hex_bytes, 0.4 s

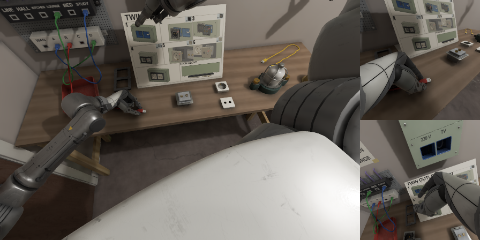R -114 269 499, -74 66 11, 26 14 95, 11, tips 15 31 134, 16 70 136, 7 47 80, -11 43 71. L -180 580 383, 56 83 -4, -11 3 -99, 5, tips 16 -33 135, 17 -62 136, 7 -47 80, -11 -44 71. Base. Head -31 60. Camera 1398, 0 87 49, 100 0 0

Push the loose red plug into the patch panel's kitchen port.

802801805800800800E3D800800800800800800800800800800800800800800800800800800FFF82A6BD76A84593875A8008007D97FF8007D8800800800800800
